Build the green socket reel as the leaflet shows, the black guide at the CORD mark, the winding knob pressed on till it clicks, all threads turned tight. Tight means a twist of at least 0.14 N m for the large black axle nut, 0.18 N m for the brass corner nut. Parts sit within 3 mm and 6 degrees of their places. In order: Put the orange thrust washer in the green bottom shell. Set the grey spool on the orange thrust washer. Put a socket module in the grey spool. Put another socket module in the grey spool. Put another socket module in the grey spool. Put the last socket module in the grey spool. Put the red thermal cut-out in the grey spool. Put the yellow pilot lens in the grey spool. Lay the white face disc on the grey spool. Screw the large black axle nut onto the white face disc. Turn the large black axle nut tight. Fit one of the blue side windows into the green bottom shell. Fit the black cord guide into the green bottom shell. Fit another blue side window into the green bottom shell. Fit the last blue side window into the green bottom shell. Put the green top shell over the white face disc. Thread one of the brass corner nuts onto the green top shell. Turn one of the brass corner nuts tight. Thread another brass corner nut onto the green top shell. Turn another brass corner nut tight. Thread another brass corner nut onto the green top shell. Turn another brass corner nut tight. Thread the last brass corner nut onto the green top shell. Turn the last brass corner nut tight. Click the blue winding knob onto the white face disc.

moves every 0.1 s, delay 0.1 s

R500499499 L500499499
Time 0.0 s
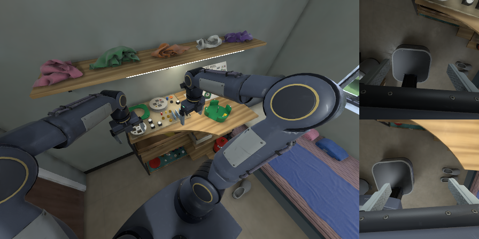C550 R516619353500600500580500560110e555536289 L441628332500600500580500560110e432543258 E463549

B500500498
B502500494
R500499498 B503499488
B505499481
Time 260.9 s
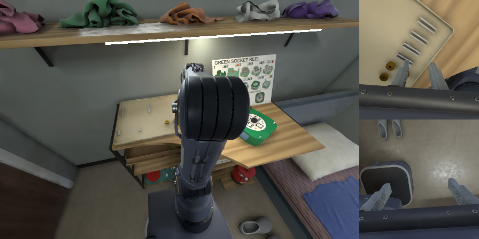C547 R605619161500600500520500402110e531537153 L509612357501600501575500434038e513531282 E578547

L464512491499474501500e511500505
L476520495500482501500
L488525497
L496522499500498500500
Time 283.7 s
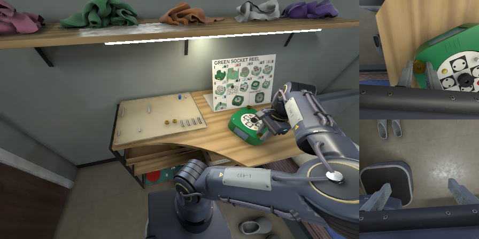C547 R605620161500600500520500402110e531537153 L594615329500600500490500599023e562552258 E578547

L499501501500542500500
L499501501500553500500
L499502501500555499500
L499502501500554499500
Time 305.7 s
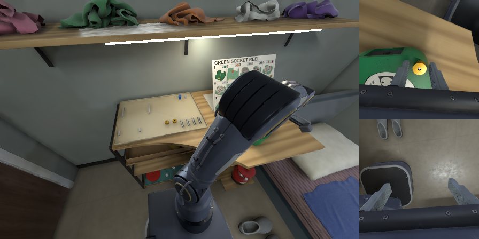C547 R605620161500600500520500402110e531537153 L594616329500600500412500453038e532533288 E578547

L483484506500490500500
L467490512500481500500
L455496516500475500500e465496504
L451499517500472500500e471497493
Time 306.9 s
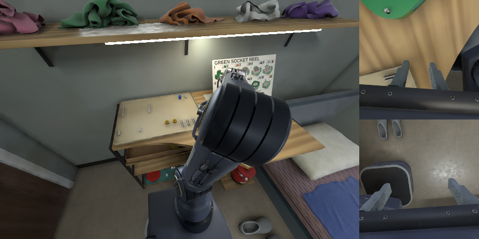C547 R605620161500600500520500402110e531537153 L543611348501600499497499400038e522532276 E578547

L447501519500470501500e510500510
L447500519500470501500e502499515
L448500519500470501500e494499519
L447500519500469501500e490499522
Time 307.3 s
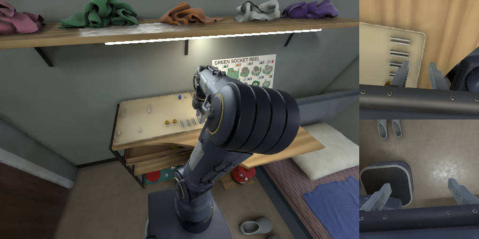C547 R605620161500600500520500402110e531537153 L521612356501600499540499408038e523532282 E578547

L446501519500469500500e488499524
L449501518501471500500e486500525
L457509516500475501500e485501523
L467517512500480501500
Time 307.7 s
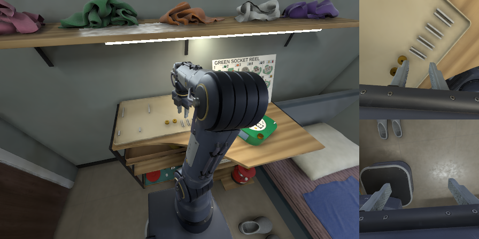C547 R605620161500600500520500402110e531537153 L500612363501600500575499434038e517532292 E578547

L482524507500489501500
L493524502
L499517500
hold
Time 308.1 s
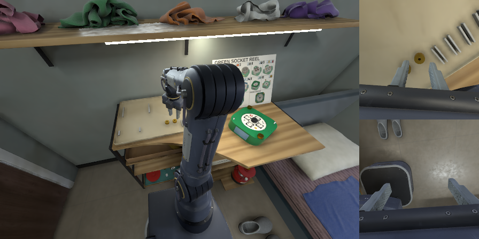C547 R605619161500600500520500402110e531537153 L493622366500600499583500445038e514532298 E578547

hold
hold
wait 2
L501500500
hold
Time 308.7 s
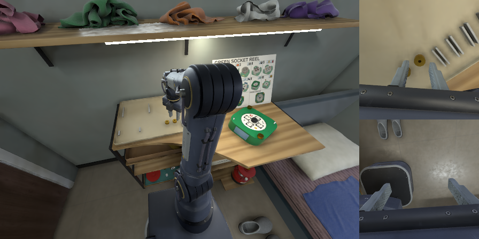C547 R605619161500600500520500402110e531537153 L493622366500600500583500445038e514532298 E578547

hold
hold
L500508499
L500516499500500499500
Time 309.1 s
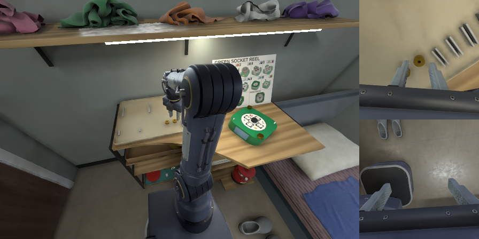C547 R605619161500600500520500402110e531537153 L493623366500600500583500445038e514532298 E578547

L500519499
L499516500
L499509500
hold
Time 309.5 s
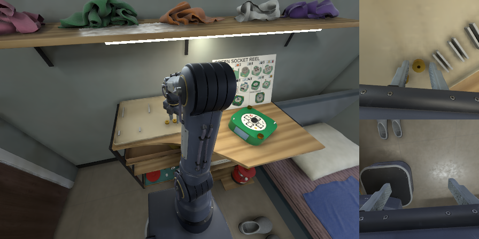C547 R605619161500600500520500402110e531537153 L493630366501600500583499445038e512533301 E578547

L500500499
L500500499500500500462
hold
hold
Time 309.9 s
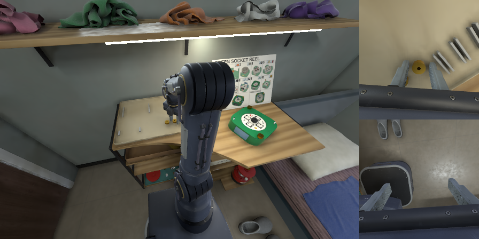C547 R605619161500600500520500402110e531537153 L493630366501600500583499445037e512533301 E578547

hold
hold
hold
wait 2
L499491500
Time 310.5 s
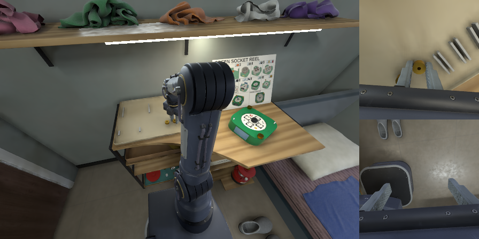C547 R605619161500600500520500402110e531537153 L493630366501600500583499444024e512533301 E578547

L501481500500499500500
L511473499500495500500
L522471498500490500500
L536475497500484500500
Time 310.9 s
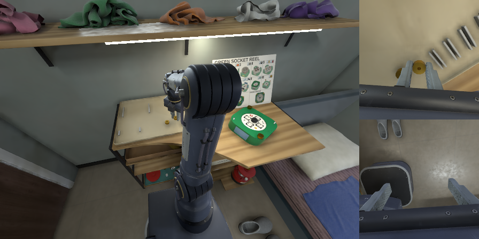C547 R605619161500600500520500402110e531537153 L498621365500600500587500451024e515532295 E578547

L546483496500480500500e511498484
L552486495500477500500e511499486
L551487495500477499500e509499489
L551487496500477499500e506500492
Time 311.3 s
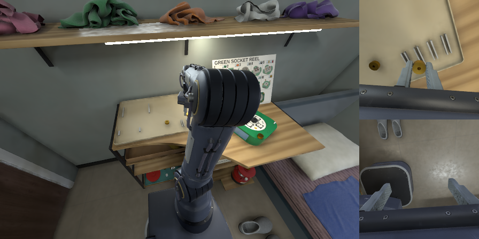C547 R605620161500600500520500402110e531537153 L518614364500600500598500479024e519531289 E578547

L552488496500476499500
L552488496500476500500e497500501
L551487495500476500500e495500505
L551487496500477499500
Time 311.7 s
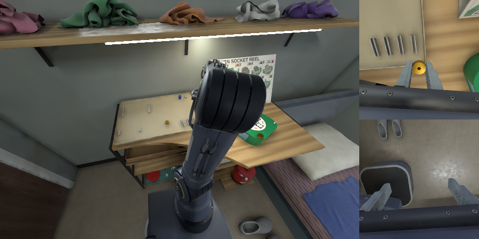C547 R605619161500600500520500402110e531537153 L540609362499600500599501513024e519531289 E578547

L551487496500477499500e491501517
L552487496500476499500e482503529
L550488496500477499500e470508547
L546489496500479499500e462519567
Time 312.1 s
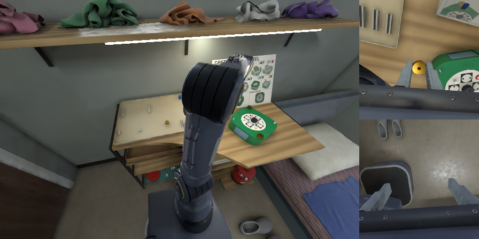C547 R605620161500600500520500402110e531537153 L561604360499600500589501545024e511533301 E578547

L538491497500482499500e469528573
L523499499500488499500e484523551
L510509499e497510520
L501508499e499502503
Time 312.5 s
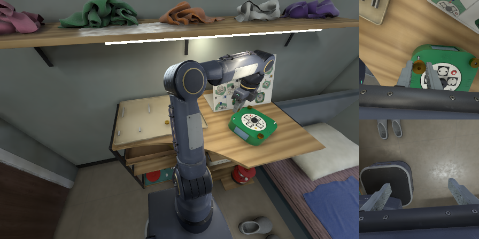C547 R605619161500600500520500402110e531537152 L572604359500600500581500559024e503541322 E578547

Le499500500
hold
hold
hold
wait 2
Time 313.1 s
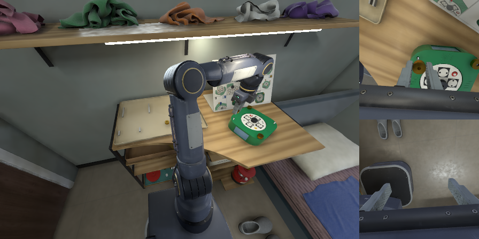C547 R605620161500600500520500402110e531537153 L572605359500600500581500559024e503541322 E578547

L498499499
hold
hold
hold
L501503498
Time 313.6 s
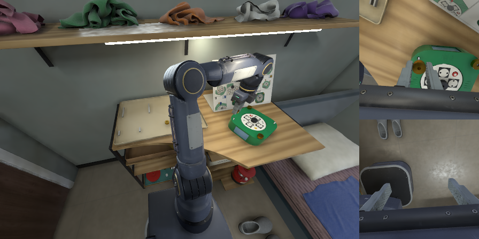C547 R605620161500600500520500402110e531537153 L572605359500600500581500559024e503541322 E578547

L501506496
L501509496
L501509497
L500512499
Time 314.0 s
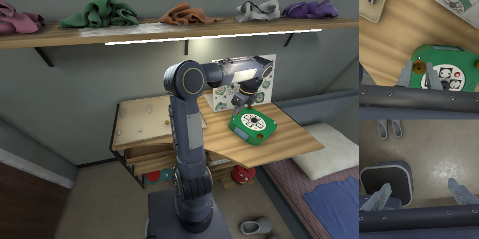C547 R605620161500600500520500402110e531537153 L573608358500600500581500559024e503541322 E578547

L499513500
L500511499
L500509499
L499507500
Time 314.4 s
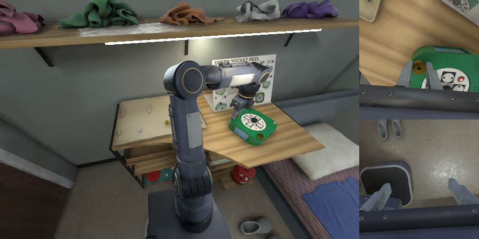C547 R605620161500600500520500402110e531537153 L573613358500600500581500559024e503542324 E578547

L499507500
L500505499
hold
hold
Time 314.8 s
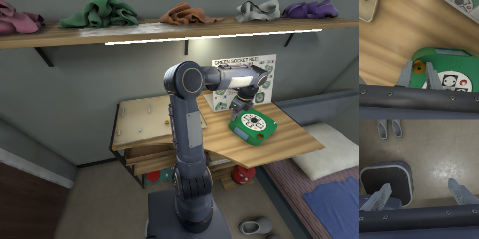C547 R605620161500600500520500402110e531537153 L573615358500600500581500559024e503543325 E578547

L500500500500522499500e495505506
L500500500500544499500
L500500500500555500500e491512516
L500500499501556500500e490514519
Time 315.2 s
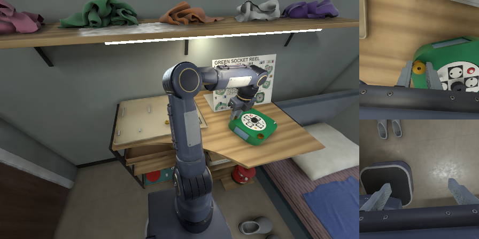C547 R605619161500600500520500402110e531537153 L572615358500600500599500514024e501545328 E578547

L500500499501556499500
L500500499500555500500e491519522
L500500499500556500500
L500500499500555500500e493523524
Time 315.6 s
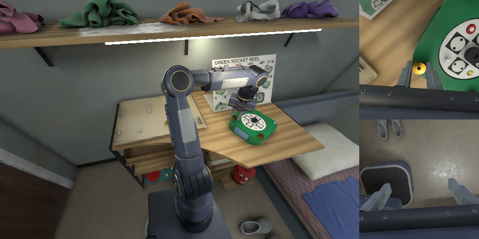C547 R605619161500600500520500402110e531537153 L572615358500600500585500447024e498550335 E578547

L500500500500555500500
L500500500500555500500
L500500499500556500500e498524521
L500500499500556500500
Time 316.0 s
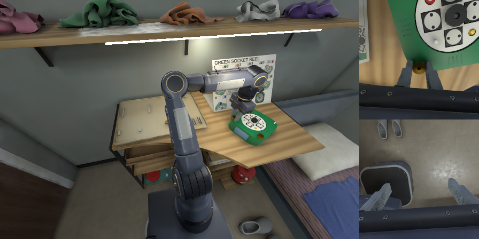C547 R605619161500600500520500402110e531537153 L572615358500600500513500401024e495562346 E578547

L500500499500556500500
L500500499500555500500e501514510
L500500499500556500500e500505503
L500500499500555500500e500503502
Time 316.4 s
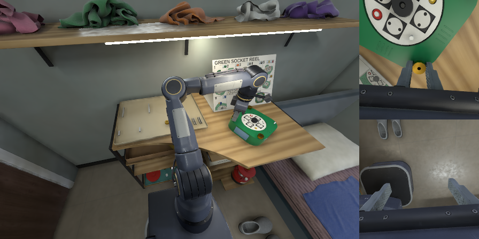C547 R605619161500600500520500402110e531537152 L573615358500600500438500421024e496568350 E578547

L500500500500556500500e500500500
L500500500500555500500e500502502
L500500500501555500500e499502501
L500500499501554500500e499498499
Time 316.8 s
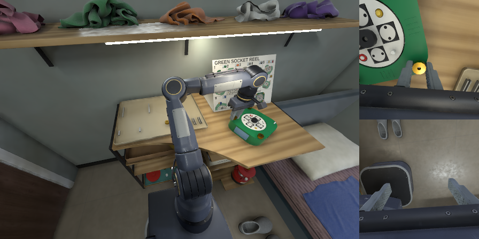C547 R605619161500600500520500402110e531537153 L573615358500600500401500488024e496569351 E578547

L500500499500556500500e499500500
L500500499500556500500e499501501
L500500499500556500500
L500500499500551500500
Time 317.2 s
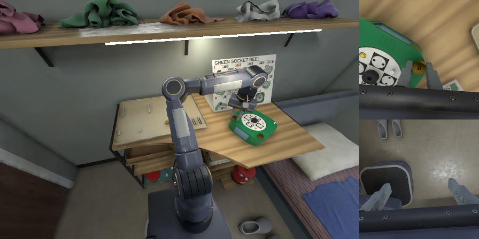C547 R605620161500600500520500402110e531537153 L573615358500600500422500563024e496570352 E578547

L500500500500533500500
L500500500500514500500
hold
hold
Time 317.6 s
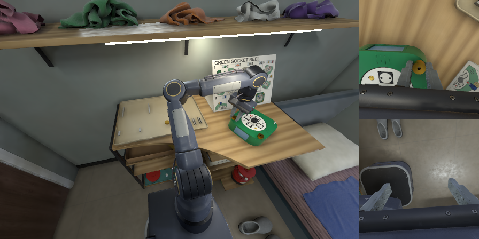C547 R605620161500600500520500402110e531537153 L573615358500600500444500583024e496573354 E578547

L500500499500500500514
hold
hold
hold
L499499500500495500500
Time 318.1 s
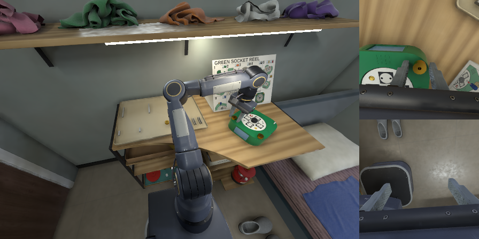C547 R605620161500600500520500402110e531537152 L573616358500600500444500583038e496573354 E578547

L499498500500476500500
L499498500500456500500
L499498499500445499500
L499498499500442499500
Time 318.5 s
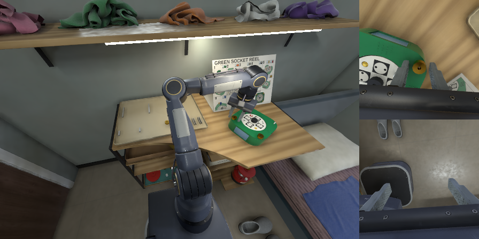C547 R605620161500600500520500402110e531537152 L573615358500600500410500544038e495566349 E578547

L499498499500442500500e500477481
L500498500500442500500
L500498500500442500500
L499498499500442500500
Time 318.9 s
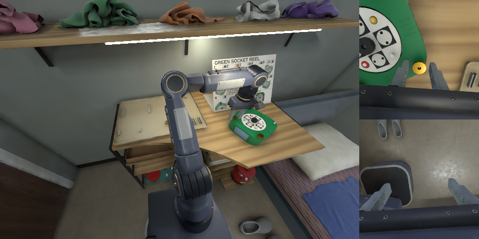C547 R605619161500600500520500402110e531537152 L573615358500600500407500464038e496556341 E578547

L499498499500442500500e506479478
L499499500500442500500
L500499500500443499500
L500499499500443499500
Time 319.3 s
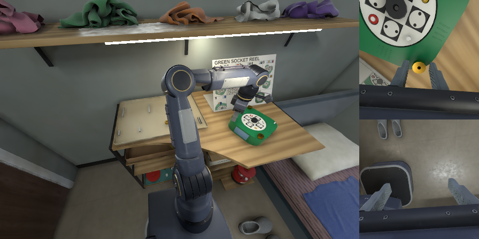C547 R605619161500600500520500402110e531537152 L573614358500600500465500406038e499547331 E578547

L499499499500443500500e509487482
L499499500500442500500
L499499500500442500500
L499499500500442499500
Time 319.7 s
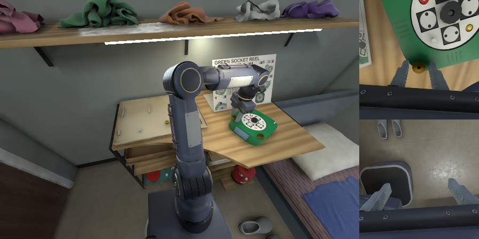C547 R605619161500600500520500402110e531537152 L572614358500600500545500411038e503542324 E578547

L500500500500442499500e504495494
L500500499499443500500
L499500500499443500500
L499499500500442500500
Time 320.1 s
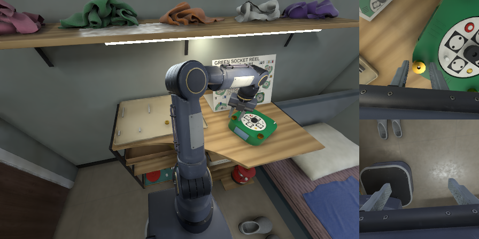C547 R605620161500600500520500402110e531537153 L573615358500600500593500463038e505541322 E578547

L499499499500442500500
L500499499500442499500e501499497
L500499500500443499500
L499499500500446500500
